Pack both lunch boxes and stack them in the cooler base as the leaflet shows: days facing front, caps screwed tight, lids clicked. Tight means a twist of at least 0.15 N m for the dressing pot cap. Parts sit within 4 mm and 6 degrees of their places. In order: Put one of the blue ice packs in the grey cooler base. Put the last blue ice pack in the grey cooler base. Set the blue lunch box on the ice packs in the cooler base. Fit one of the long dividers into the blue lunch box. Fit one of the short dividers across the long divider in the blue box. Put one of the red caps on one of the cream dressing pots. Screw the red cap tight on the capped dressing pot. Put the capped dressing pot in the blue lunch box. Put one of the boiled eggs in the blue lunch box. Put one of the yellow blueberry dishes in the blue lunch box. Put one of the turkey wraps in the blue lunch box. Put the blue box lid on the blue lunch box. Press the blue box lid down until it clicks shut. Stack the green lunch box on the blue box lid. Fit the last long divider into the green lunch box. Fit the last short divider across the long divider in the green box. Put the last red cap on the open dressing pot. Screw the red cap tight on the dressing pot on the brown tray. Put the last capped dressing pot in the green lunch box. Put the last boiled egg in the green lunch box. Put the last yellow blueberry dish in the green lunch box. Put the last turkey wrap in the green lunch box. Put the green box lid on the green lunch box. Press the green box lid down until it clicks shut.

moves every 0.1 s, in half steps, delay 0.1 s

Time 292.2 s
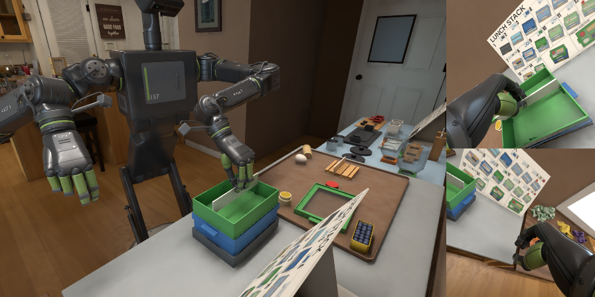C523 R428572358497600505560506421016t515531624i524562625m506563625r490540566l479539560e348550400 L511586390508600494426510567000t515458624i524446625m506446625r490457556l478458551e537526468

L500510504
L500510502
L500508502
L500508502
L500508504e496500496
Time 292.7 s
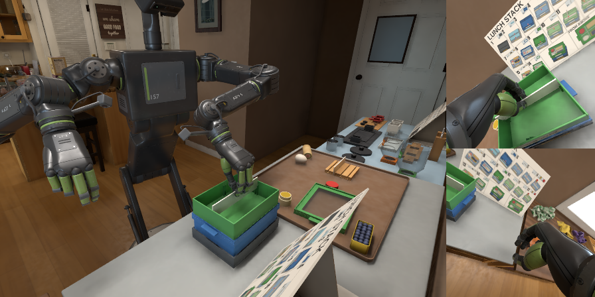C523 R428572358497600505560506421016t515531624i524562625m506563625r490540566l479539560e348550400 L511590390508600494426510567000t515458624i524446625m506446625r490457556l478458551e537528468

L500508504
L500508502
L502508502
L502510502
L500510504
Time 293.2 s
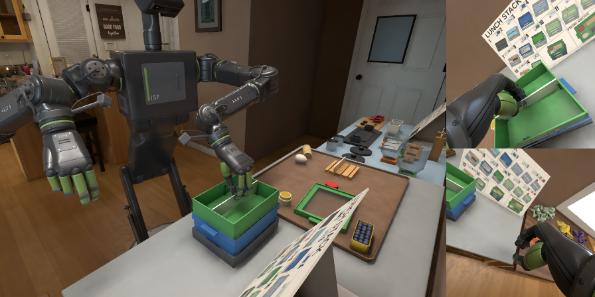C523 R428572358497600505560506421016t515531624i524562625m506563625r490540566l479539560e348550400 L510593390508600494426510567000t515458624i524446625m506446625r490457556l478458551e536529467

L500510504
L500508504
L500506502
L500502502
hold
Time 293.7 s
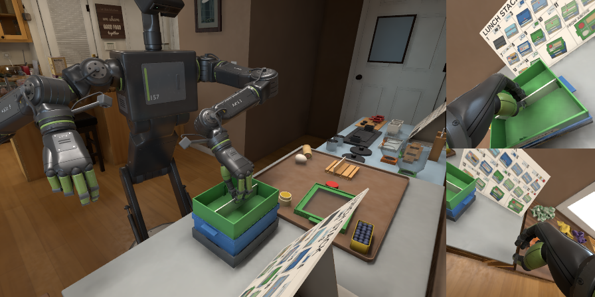C523 R428572358497600505560506421016t515531624i524562625m506563625r490540566l479539560e348550400 L511595390508600494426510567000t515458624i524446625m506446625r490457556l478458551e536531467

hold
Lt502484493i498508497m500508496
Lt501494498i499503499m500503499
Lt500501500i500499500m500499500
Lt500503500i500497500m499497500
Lt500505500i500495500m500495500
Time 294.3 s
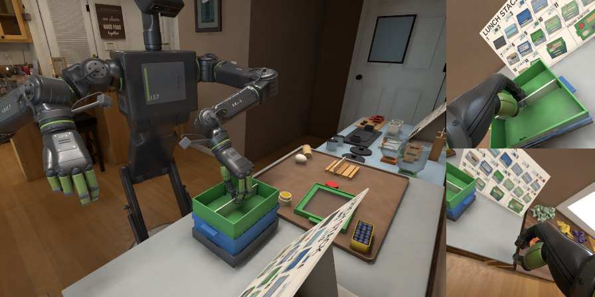C523 R428572358497600505560506421016t515531624i524562625m506563625r490540566l479539560e348550400 L511595390508600494426510567000t515460624i524445625m506445625r490457556l478458551e536531467

Lt500507500i500493500m500493500r500501502l500501501
Li500496500m500496500r500502506l501502505
Lm500499500r500501504l500501504
Lr500501503l500501503
Lr500502504l501502503
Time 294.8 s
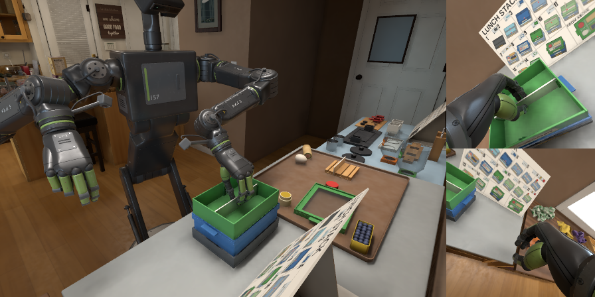C523 R428572358497600505560506421016t515531624i524562625m506563625r490540566l479539560e348550400 L510596390508600494426510567013t515467624i523439625m506439625r490459560l478460555e536531467

L502496502
L502494502l501501502
Lr500500502l500500501
L500490504l500499501
L500480504r500499501
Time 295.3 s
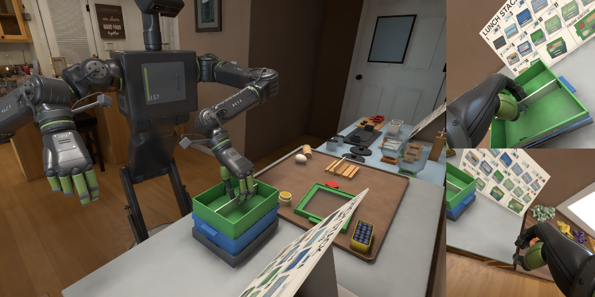C523 R428572358497600505560506421016t515531624i524562625m506563625r490540566l479539560e348550400 L511595390508600494426510567013t515467624i523439625m506439625r490461565l479462558e536531467

L500458502r500499501l500499501
L500442502e502466500
L500442504e502464500
L500454504
L502474504
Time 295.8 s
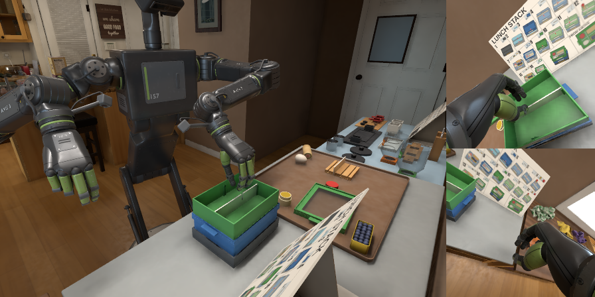C523 R428572358497600505560506421016t515531624i524562625m506563625r490540566l479539560e348549400 L510583390508599494426510567013t515467624i523439625m506439625r490460566l479461559e537524468

hold
hold
hold
L520498517t500499500i500501500
L541498535
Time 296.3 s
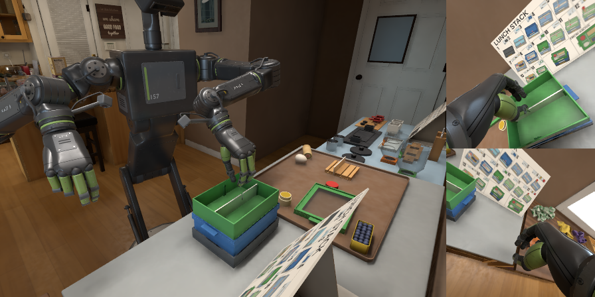C523 R428572358497600505560506421016t515531624i524562625m506563625r490540566l479539560e348550400 L511581390508600494426510567013t515467624i523439625m506439625r490460566l479461559e537523468

L563498552
L576498562e554492570
L582500566e552492576
L582502566500500498500e550496583
L582504566e542498583
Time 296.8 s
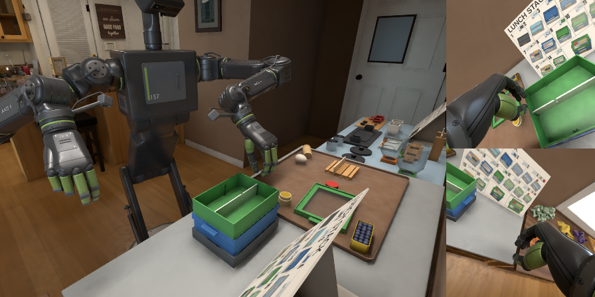C523 R428572358497600505560506421016t515531624i524562625m506563625r490540566l479539560e348550400 L530581405508599494426510567012t515466624i523440625m506439625r490460566l479461559e550522485

L582508566e537500589
L584506566e533502595
L584508566498500500500e525506595
L584510566e517504591
L582512568e511506590
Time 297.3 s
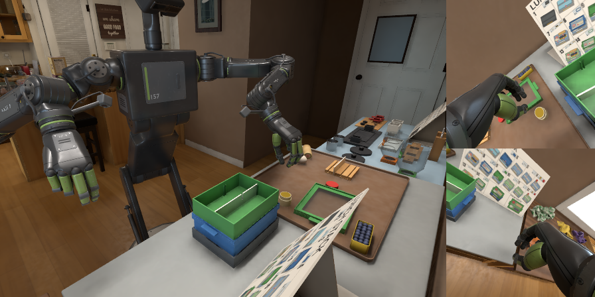C523 R428572358497600505560506421016t515531624i524562625m506563625r490540566l479539560e348549400 L553584423509599493427511567012t515466624i523440625m506439625r490460566l479461559e560522510

L582510566e506502586
R500498502 L582514566500498498500
L582514566
L582518566
L582518566498500500500
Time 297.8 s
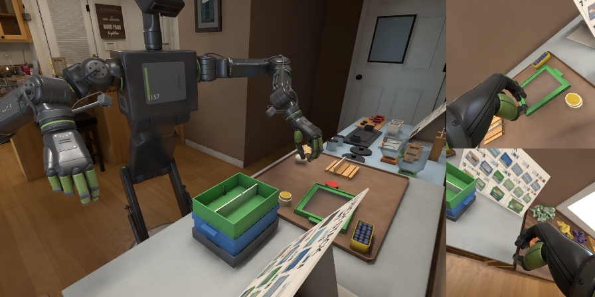C523 R428572358497600505560506421016t515531624i524562625m506563625r490540566l479539560e348550400 L575588441510599493426512566012t515466624i523440625m506439625r490460566l479461559e561524533

L580520566
L580520564e491500548
L580520564e489500538
L580522564498498498500e489504536
L578526564e491504528
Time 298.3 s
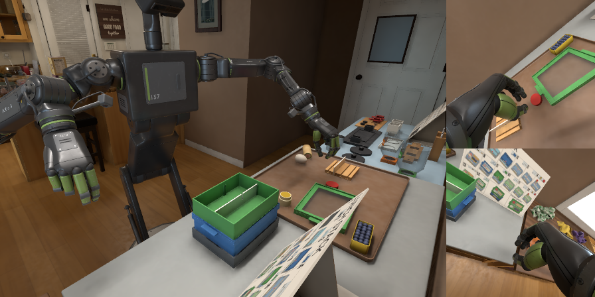C523 R428572358497600505560506421016t515531624i524562625m506563625r490540566l479539560e348550400 L598594459510599492426513566012t515466624i523440625m506439625r490460566l479461559e558525549

L578526562e496504514
L576524562500500498500e498504508
L564522554
L551518543498500498500
L535512529
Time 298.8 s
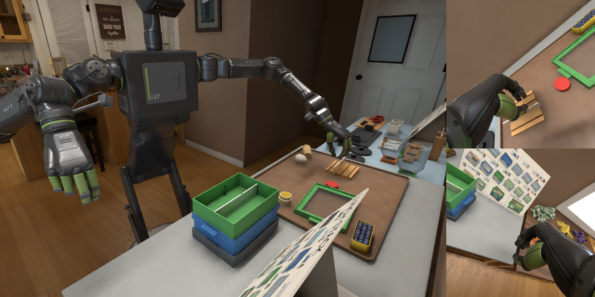C523 R428572358497600505560506421016t515531624i524562625m506563625r490540566l479539560e348550400 L618602475510599491426514566012t515466624i523440625m506439625r490460566l479461559e556526553

L521506519
L508500508
hold
hold
hold
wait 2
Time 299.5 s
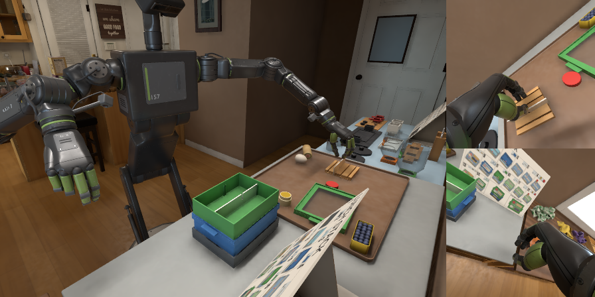C523 R428572358497600505560506421016t515531624i524562625m506563625r490540566l479539560e348550400 L622603478511599491426514566012t515466624i523440625m506439625r490460566l479461559e556527553

L496498498
hold
L496498500
hold
hold
L496514504
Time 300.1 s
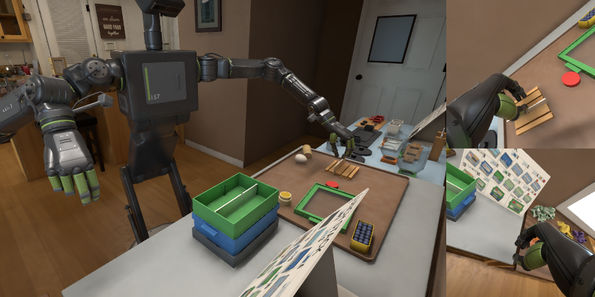C523 R428572358497600505560506421016t515531624i524562625m506563625r490540566l479539560e348550400 L622603478511599491426514566012t515466624i523440625m506439625r490460566l479461559e556527552

L494532506
L494540504
L496540502498500502500
L498528502
L498514502500500500500
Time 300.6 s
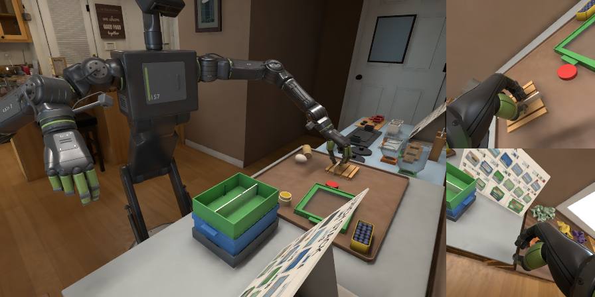C523 R428572358497600505560506421016t515531624i524562625m506563625r490540566l479539560e348550400 L621613479510599490426514566012t515466624i523440625m506439625r490460566l479461559e557530550

L498504500
hold
hold
Lt500495500i500504500m500505500
hold
Lt500495500i500504500m500505500
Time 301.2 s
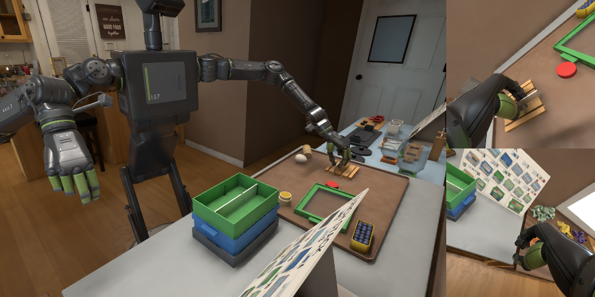C523 R428572358497600505560506421016t515531624i524562625m506563625r490540566l479539560e348550400 L621614479510599490426514566008t515464624i523442625m506442625r490460566l479461559e557530549

Lt500495500i500505500m500505500
Lt500496500m500505500
Lt500499500i500505500m500500499
Lt501494498i499502499m500503498
Lt502485494i498505497m500507496r500500497l500500498
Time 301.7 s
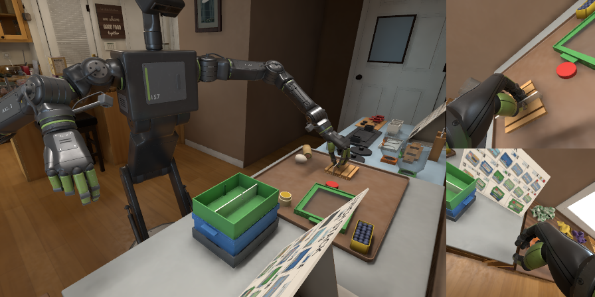C523 R428572358497600505560506421016t515531624i524562625m506563625r490540566l479539560e348550400 L621614479510599490426514566001t515461625i524446626m506445626r490460566l479461559e557530549

Lt503478491i498509496m499510495l501500497
Lt502479491i498510496m499510495r500500497
L498494502i498510496m499511495r500500497l501499497
L498486502r500500497
L498472500r500500497l500500498
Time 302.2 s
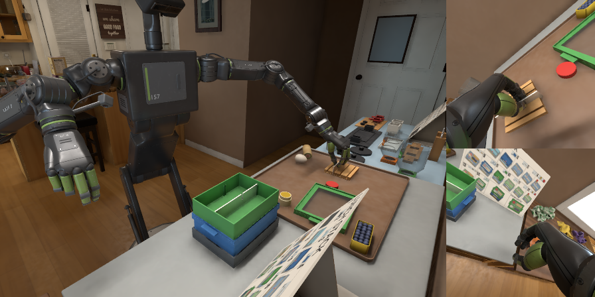C523 R428572358497600505560506421016t515531624i524562625m506563625r490540566l479539560e348550400 L621614479510599490426514566000t515459624i523446625m506446625r490460562l479460555e557530549

L492452496500502500500r500500497l500500498
L482436489500506500500
L457436471500516500500r500499497l500499498
L431444452502528500500e496482514
L420452442502534500500e500484506
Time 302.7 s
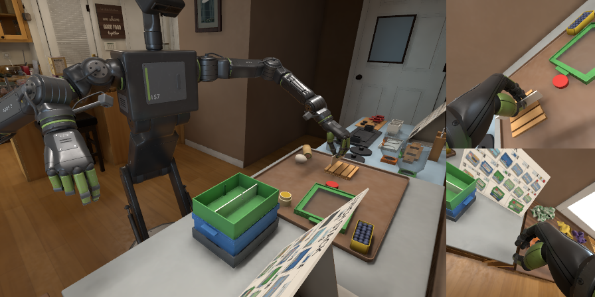C523 R428572358497600505560506421016t515531624i524562625m506563625r490540566l479539560e348550400 L614600474509599490432514572000t515459624i523446625m506446625r491459558l479460552e555527555

L416458440500534500500m499510495r499499499l500499499e502490498
L414466441502534500500e502494496
L414464441502534500500e506492488
L414466439500536500500r500498499e507492478
L414468437500536500500e509490472
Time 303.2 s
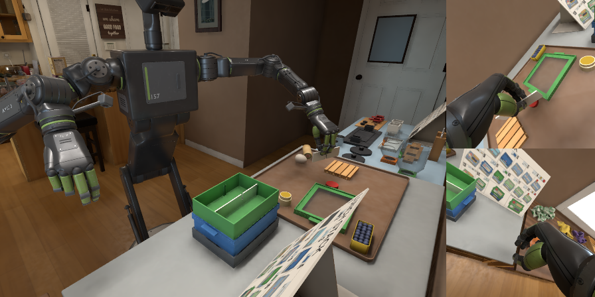C523 R428572358497600505560506421016t515531624i524562625m506563625r490540566l479539560e348550400 L591590457507599489459513590000t515459624i523446625m505446625r490458556l478458551e556524554

L414470439502534500500e511490462
L414472439502534500500e511486460
L412472439500536500500
L412472439500536500500
L414474439500536500500
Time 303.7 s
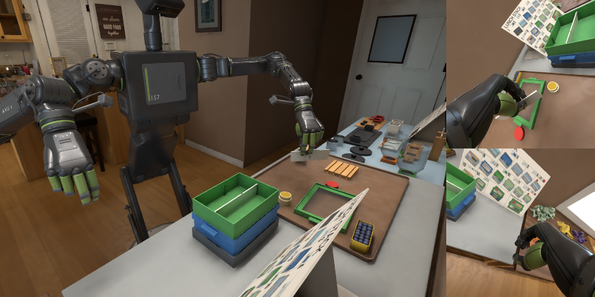C523 R428572358497600505560506421016t515531624i524562625m506563625r490540566l479539560e348550400 L568582440504599488492512599000t515459624i523446625m505446625r490457556l478458551e559521544

L412478437500536500500
L412480437500536500500e506484426
L412480439500536500500
L412480439500534498500
L412482439500534498500
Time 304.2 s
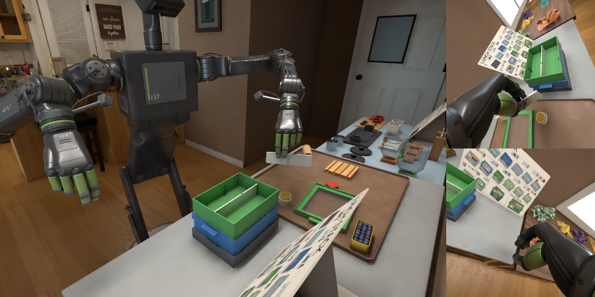C523 R428572358497600505560506421016t515531624i524562625m506563625r490540566l479539560e348550400 L544577422500599488526511596000t515459624i523446625m505446625r490457556l478458551e561518526

L412484439500536500500
L412488439500536500500e484502414
L412490439498536500500e479504411
L416494442498534500500e473512411
L431512452498528500500e472522423
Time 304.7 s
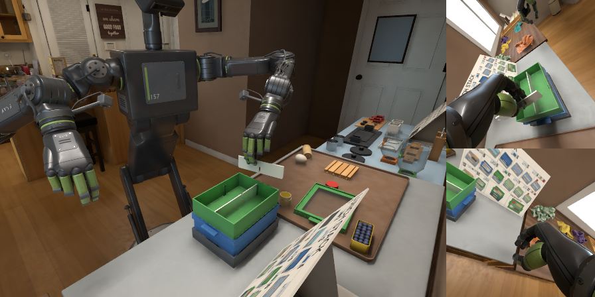C523 R428572358497600505560506421016t515531624i524562625m506563625r490540566l479539560e348550400 L520574405498599489557510582000t515459624i523446625m505446625r490457556l478458551e558518502

L451528469500520500500
L474528485498510500500
L492522498498504500500
L500512502
hold
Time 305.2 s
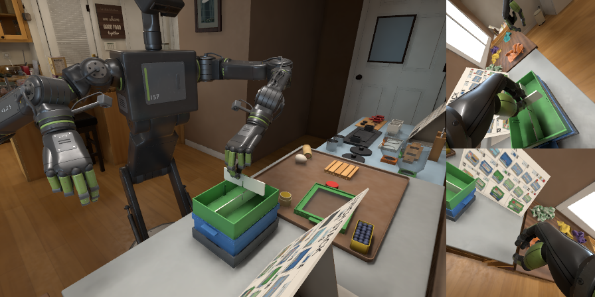C523 R428572358497600505560506421016t515531624i524562625m506563625r490540566l479539560e348550400 L510581398497599489567510573000t515459624i523446625m505446625r490457556l478458551e553523490

hold
hold
L500498504
hold
L500504506500500496500
L498512506498502492500
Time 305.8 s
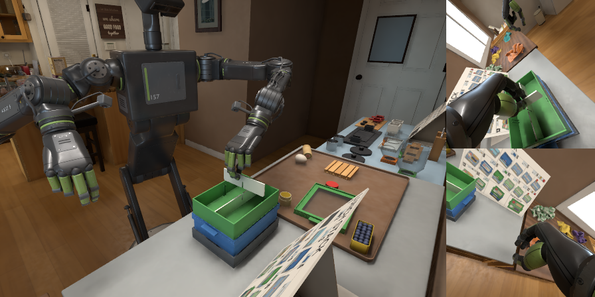C523 R428572358497600505560506421016t515531624i524562625m506563625r490540566l479539560e348550400 L510581398497599489567510573000t515459624i523446625m505446625r490457556l478458551e553524489

L496516506496502492500
L496516506496500494500
L498512506
L500506506500500500500
L502504502504500504500
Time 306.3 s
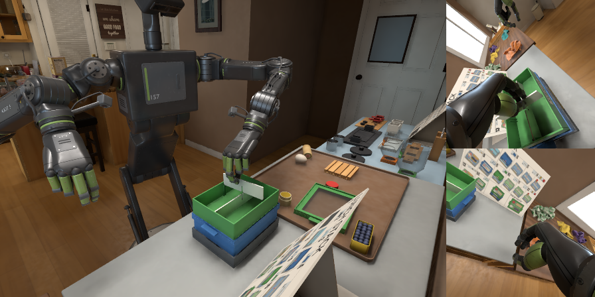C523 R428572358497600505560506421016t515531624i524562625m506563625r490540566l479539560e348550400 L510585398502599487568508573000t515459624i523446625m505446625r490457556l478458551e553524489

L502504500508500508500
L502502500506500506500
L502498500504500504500
hold
hold
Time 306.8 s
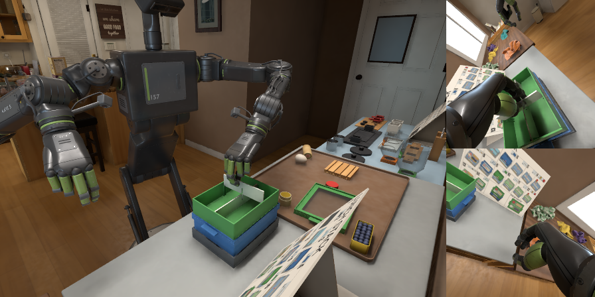C523 R428572358497600505560506421016t515531624i524562625m506563625r490540566l479539560e348550400 L510586398498600492568508573000t515459624i523446625m505446625r490457556l478458551e552526488

hold
L500498504
hold
L500498504498502500500
L500500502t501480491i498511495
L500506502
L500508504
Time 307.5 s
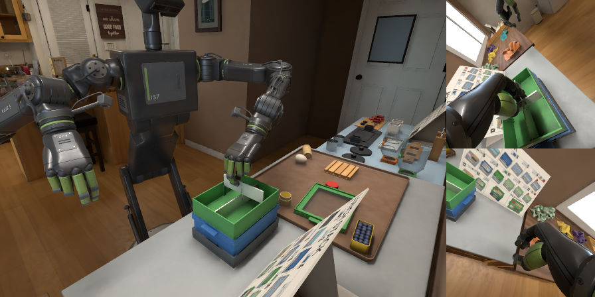C523 R428572358497600505560506421016t515531624i524562625m506563625r490540566l479539560e348550400 L510586398497600491568508573000t514459624i524446625m505446625r490457556l478458551e552527488

L500510504
L500510504
L500510502
L500508504e498498496
L500508504
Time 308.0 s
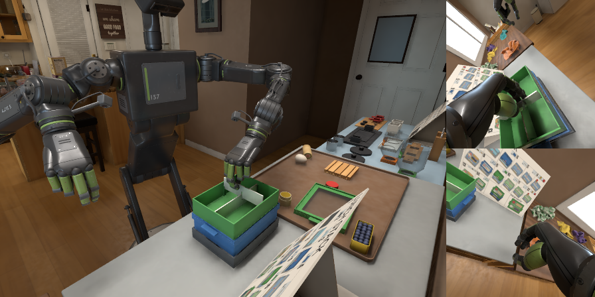C523 R428572358497600505560506421016t515531624i524562625m506563625r490540566l479539560e348550400 L510590398497600491568508573000t514459624i524447625m505447625r490457556l478458551e552529488

L500508504
L500510504
L500510504
L500510504
L500510504
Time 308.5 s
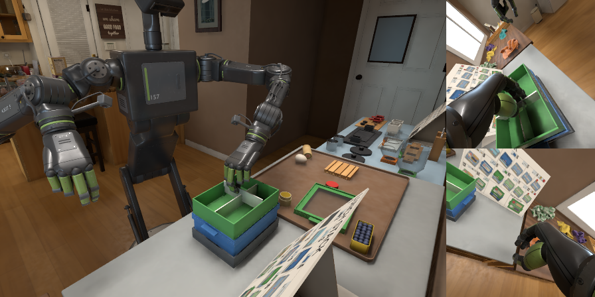C523 R428572358497600505560506421016t515531624i524562625m506563625r490540566l479539560e348550400 L510593398497600491568508573000t514459624i524447625m505446625r490457556l478458551e552529488

L500508504
L500508502
L500510502
L500506504
hold
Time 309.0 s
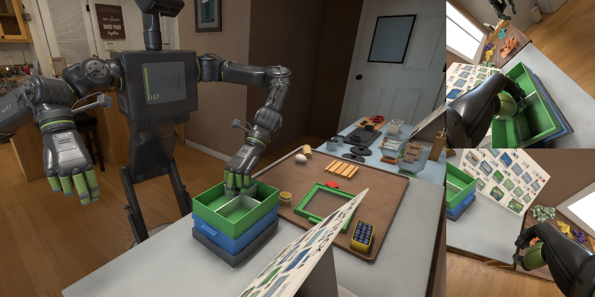C523 R428572358497600505560506421016t515531624i524562625m506563625r490540566l479539560e348550400 L510596398497600491568508573000t514459624i524447625m505447625r490457556l478458551e551531487

hold
Lt501485495i498507497m500506497
Lt500496499i499502499m500502499
Lt500501500i500499500m500499500
Lt500503500i500497500m500497500
Lt500505500i500495500m500494500
Lt501506500i500493500m500493500r500501502l500501504
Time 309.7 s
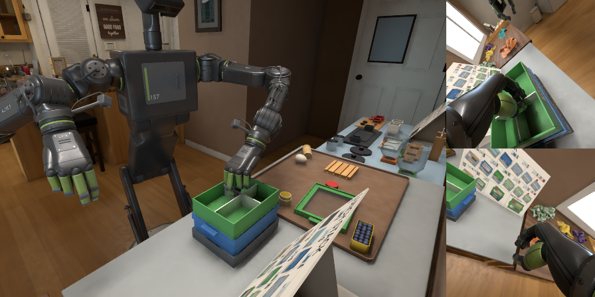C523 R428572358497600505560506421016t515531624i524562625m506563625r490540566l479539560e348550400 L510596398497600491568508573002t514461624i524445625m505445625r490457556l478458551e551531487

Li500496500m501496500r500502506l500501503
Lr500502504l501502506
L500496502r500502506l501501504
Lr500501505l500500503
L500496502l500500502
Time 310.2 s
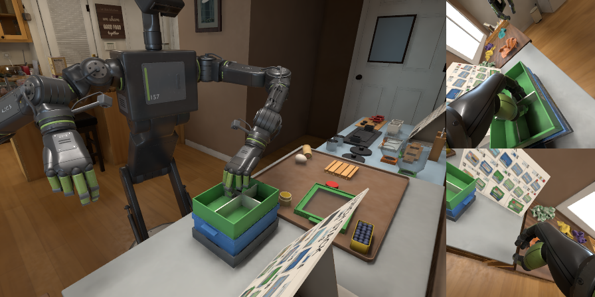C523 R428572358497600505560506421016t515531624i524562625m506563625r490540566l479539560e348550400 L510596398497600491568508573013t515467624i524439625m506439625r490459561l479461557e551531487

Lr500500502
L500494502r500500501
L500486502l500500501
L500476504
L502454504
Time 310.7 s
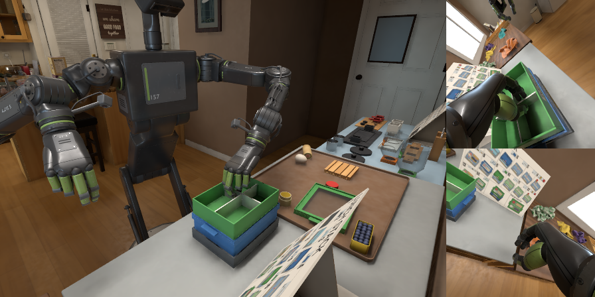C523 R428572358497600505560506421016t515531624i524562625m506563625r490540566l479539560e348550400 L510595398497600491568508573013t515467624i524439625m506439625r490460566l478461559e551531487

L502438502
L500442502e502468500
L500458504e500472500
L500478504e500488500
L500492502
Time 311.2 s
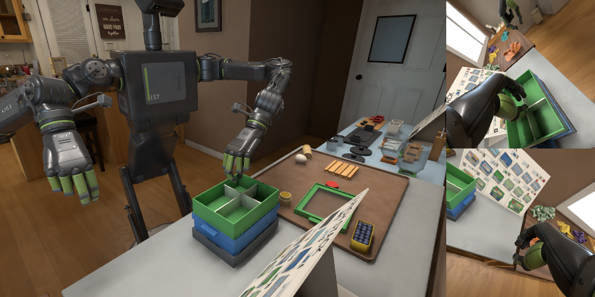C523 R428572358497600505560506421016t515531624i524562625m506563625r490540566l479539560e348550400 L510582398497600491568508573013t515467624i524439625m506439625r490460566l478461560e552524489

hold
hold
hold
hold
L502498506
hold
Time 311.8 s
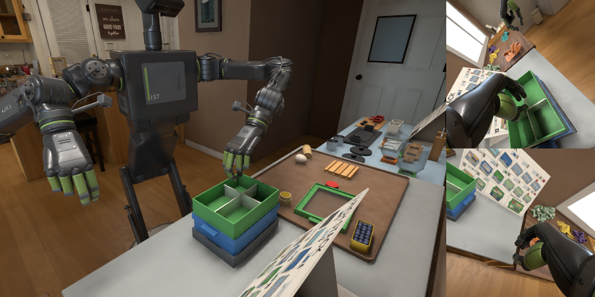C523 R428572358497600505560506421016t515531624i524562625m506563625r490540566l479539560e348550400 L510581398497600491568508573013t515467624i524439625m506439625r490460566l478460560e552523488

hold
L504496506500498500500t500502500i500498501m500499500
L520492515500486500500t500514500i500486501m500487500
L541486523500472500500t500524500i499481501m500476500
L563484536500458500500i500481500m500479500
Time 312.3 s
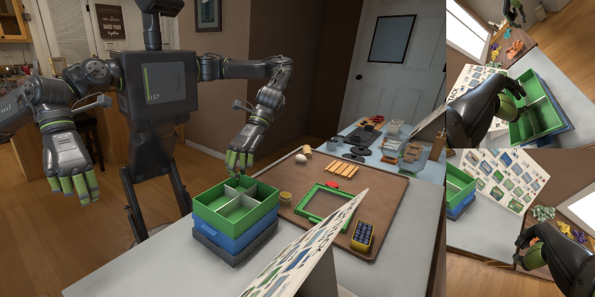C523 R428572358497600505560506421016t515531624i524562625m506563625r490540566l479539560e348550400 L513581400498600491563508577028t515475625i524431626m506432625r490460566l478460560e553522491

L579482544502448500500i500487500e520456563
L585484548502444500500i500493499e516454564
L585488546502442500500
L585498546502442500500
L587504547504442500500
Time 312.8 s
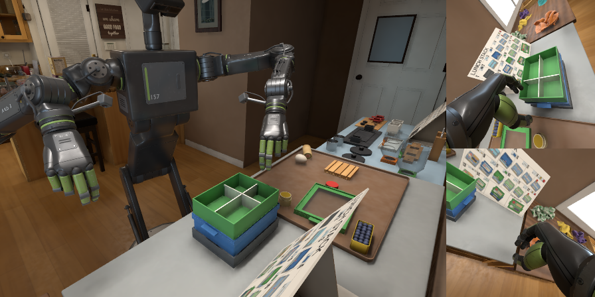C523 R428572358497600505560506421016t515531624i524562625m506563625r490540566l479539560e348550400 L535577412502600493517507598062t515492624i523414625m506415625r490460566l478460560e558512508

L587510547504442500500
L587516547502442500500e505504538
L585520546502442500500
L585522546502442500500
L585528546502442502500
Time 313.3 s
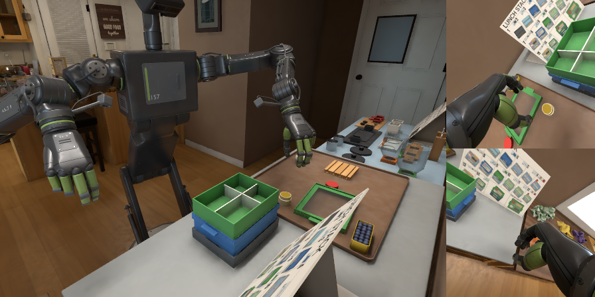C523 R428572358497600505560506421016t515531624i524562625m506563625r490540566l479539560e348550400 L559582425504600497463504593062t515492624i523414625m506415625r490460566l478460560e560513521

L585532546502442502500
L585538544502442500500e502514506
L583542544502444500500e502516500
L579546542500446500500e502522496
L577550542500448500500e500520488
